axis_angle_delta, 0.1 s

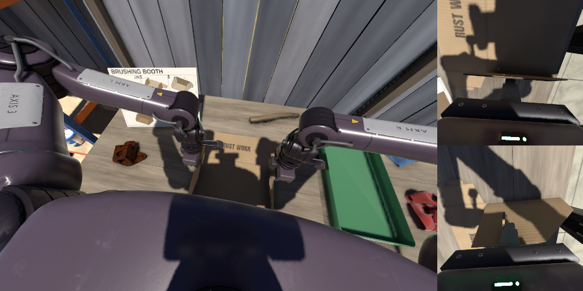R 347 -166 131, 0 0 -100, -100 -2 0, 0. L 340 143 130, -1 0 -100, -100 -2 1, 0. Base. Camera 121 12 680, 49 10 -87, 19 -98 0

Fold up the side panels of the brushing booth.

right position: 0.0 3.5 -3.3; rotation: 0.99 -0.07 0.13 0.4; gripper: 0.0
left position: 0.1 -3.5 -3.3; rotation: -0.97 -0.21 -0.10 0.4
base: 0.0 0.0 0.0
